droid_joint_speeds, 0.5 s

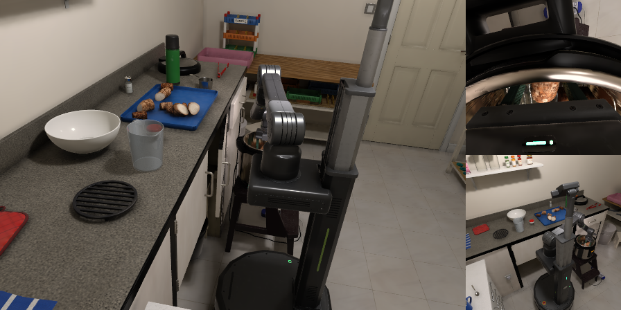R joints 80 89 45 0 46 16, 113 -658 660, 0 0 -100, -99 10 0, 69. Torso joints 530. Base. Camera 154 1137 1640, 7 -86 -50, -99 -11 6

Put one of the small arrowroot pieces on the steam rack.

[-0.02, -0.43, 0.34, 0.00, 0.08, -0.03, 0.09, 0.000, 0.000, 0.000, 0.000]
